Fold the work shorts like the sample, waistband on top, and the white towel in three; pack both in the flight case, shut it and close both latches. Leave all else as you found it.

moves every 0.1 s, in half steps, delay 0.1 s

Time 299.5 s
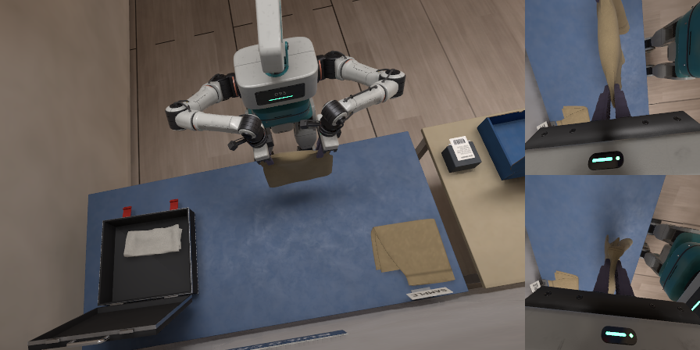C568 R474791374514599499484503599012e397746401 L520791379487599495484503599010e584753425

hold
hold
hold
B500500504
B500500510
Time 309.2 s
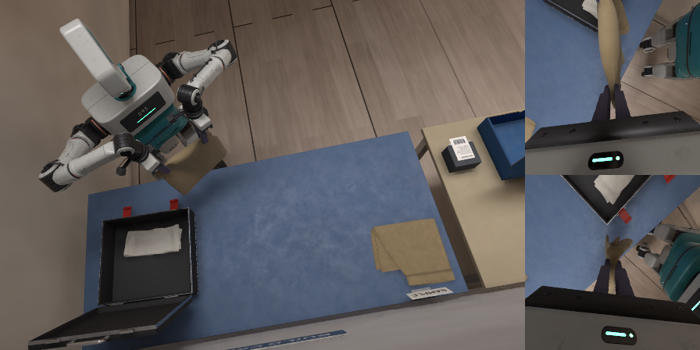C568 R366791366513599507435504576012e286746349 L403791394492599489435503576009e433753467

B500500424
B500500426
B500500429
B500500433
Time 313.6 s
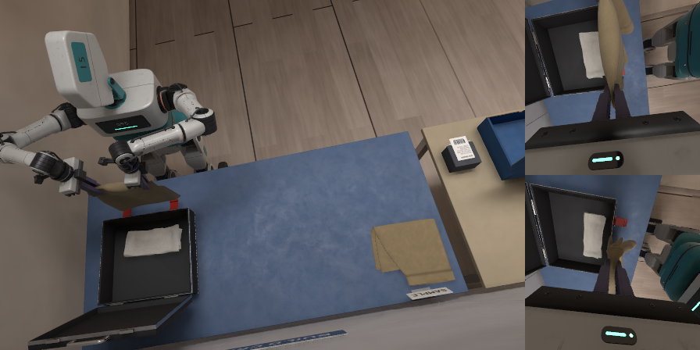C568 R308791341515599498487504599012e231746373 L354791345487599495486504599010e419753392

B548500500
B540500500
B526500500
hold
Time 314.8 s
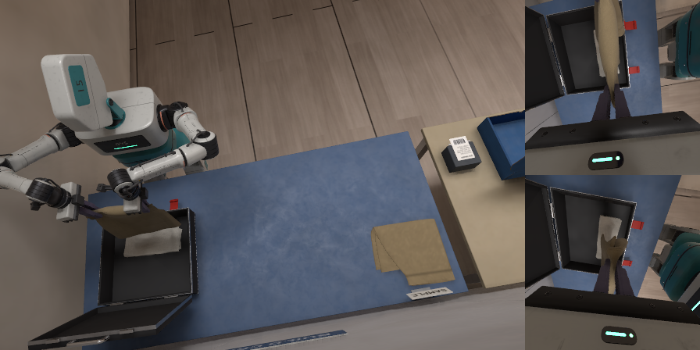C568 R309791326514599498487504599012e233746355 L356791330487599495486503599010e421753375

L500500500
hold
hold
hold
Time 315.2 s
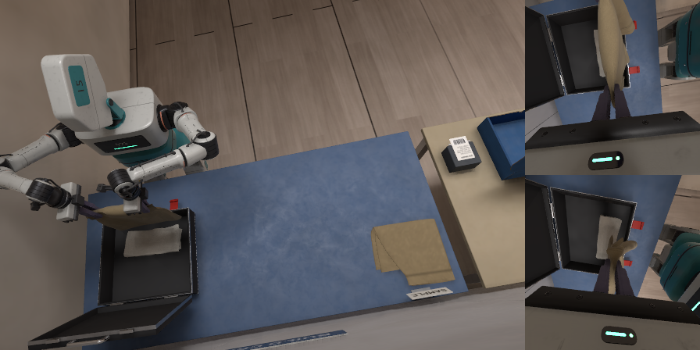C568 R309791326514599499486503599012e233746355 L356791330487599495486503599010e421753375

hold
hold
hold
hold
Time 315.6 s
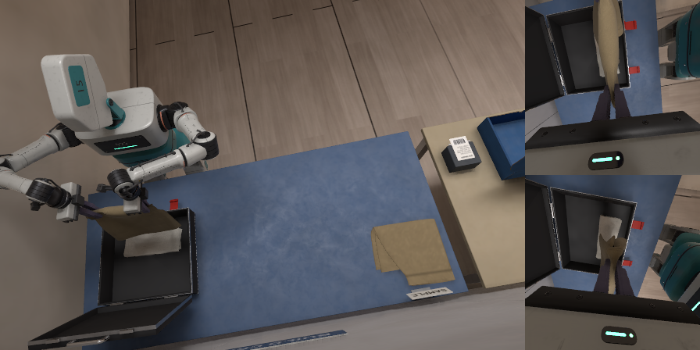C568 R309791326514599498487503599012e233746355 L356791330487599495486503599010e421753375

hold
hold
hold
hold
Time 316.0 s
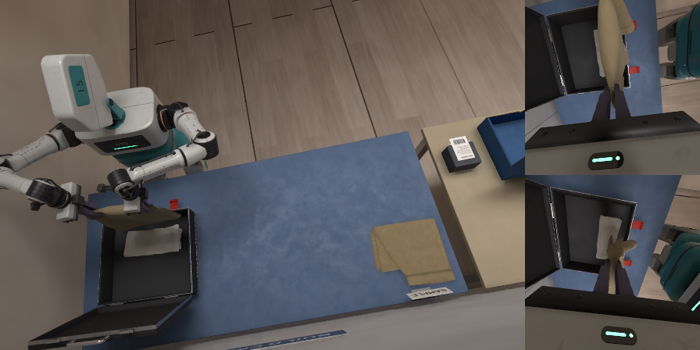C568 R309791326514599499486503599012e233746355 L356791330487599495486503599010e421753375

R493504493 L493504493
R486510486 L488510485
R481514480 L483514480
R481516478 L481518478
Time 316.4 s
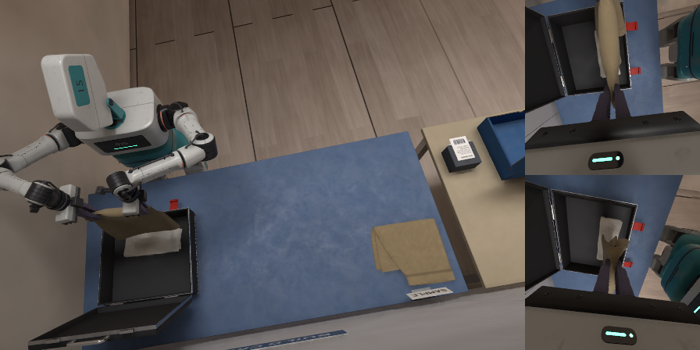C568 R307793324514599499487503599012e232748355 L353793327487599495486503599010e418754372

R479520476 L479522476
R476526473 L476524473
R476530473 L476530471
R479534474 L479534474
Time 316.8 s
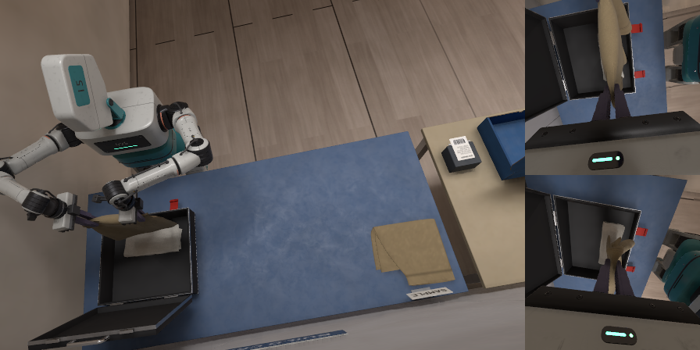C568 R302799318515599499486503599012e228751354 L348799321487599495486503599010e414756368

R483538478 L483536478
R488538483 L488540481
R490542487 L490544487500502500500e497514492
R491548491502502502500 L493548491502502500500
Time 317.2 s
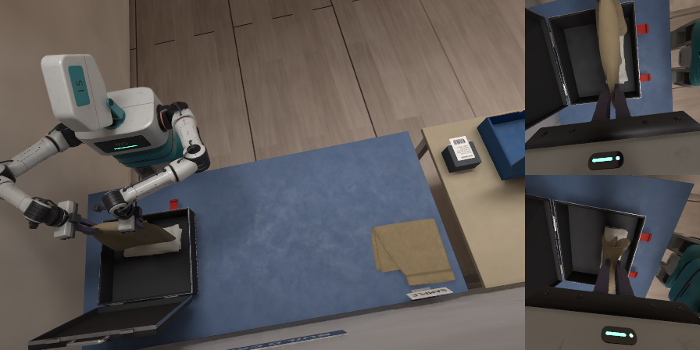C568 R299808314514599499486503599012e226756353 L345808317487599495487503599010e411760365

R493552491 L493550493502500502500
R495552493502500500500e493518495 L495554493502500502500
R497552492502500500500e495518495 L497554492502500500500
R497552492504500500500e497520492 L497552492502500500500
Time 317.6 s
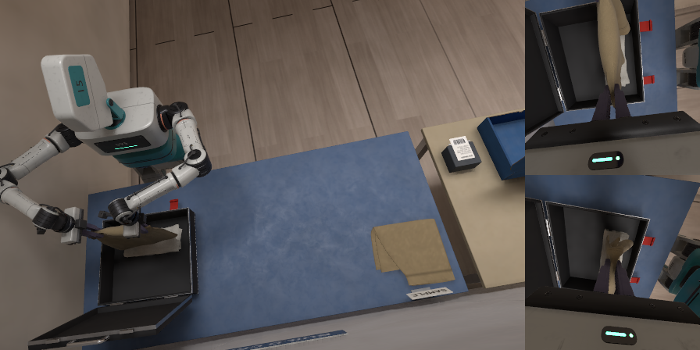C568 R297820312514599500487501599012e225761351 L344820315486599497487501599010e411765363

R499550488 L499550488502500500500
R500546484502500500500 L500546484502500502500
R503542477504500501500 L503544477504500501500
R504540471 L506542471
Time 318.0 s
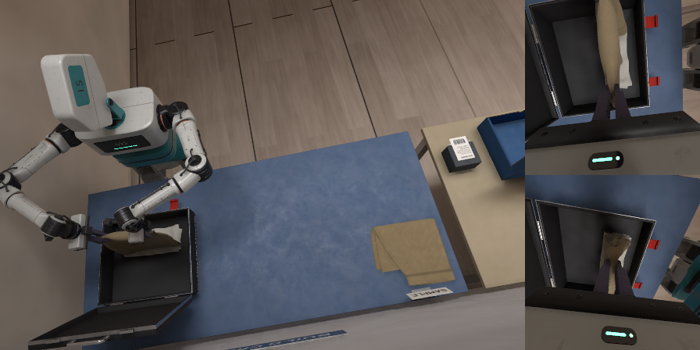C568 R297831308514599504487498599012e226766348 L344831312486599500487498599010e410771361

R504540467502500500500 L506540467502500500500
R504538467 L504538467
R506534469 L504534467
R506530469496500500500 L504530469496500500500e487512492
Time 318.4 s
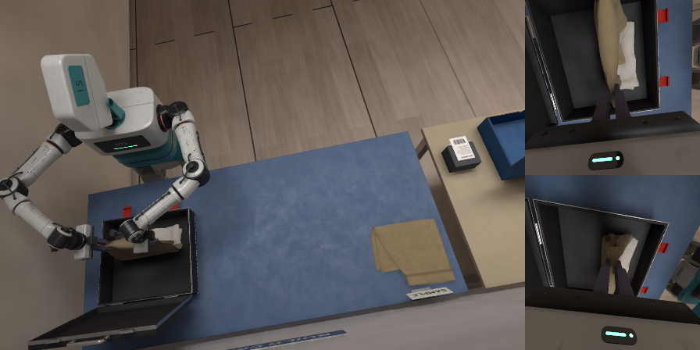C568 R298840301514599505487497599012e231770345 L345840304486599501487497599010e406776358

R505526473 L505524473e492504497
R503522477496500499500 L503520477496500499500e492506497
R501516480 L503516479
R502512484 L502514484
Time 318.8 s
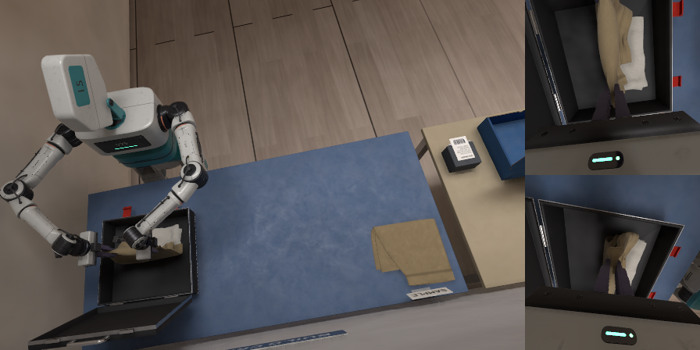C568 R299845296514599503486499599012e233773343 L346845299486599499487499599010e404778357

R503508490 L503508490
R502502498498500500500 L502502498498500500500
hold
hold
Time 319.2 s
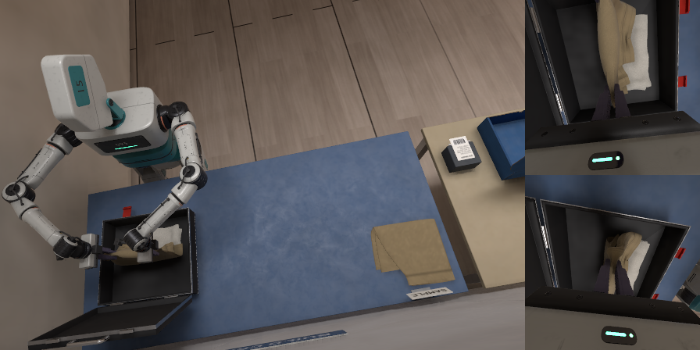C568 R299846295514599502487500599012e234774343 L346846298486599498487500599010e404779357

hold
hold
hold
hold
R501506492 L501506494
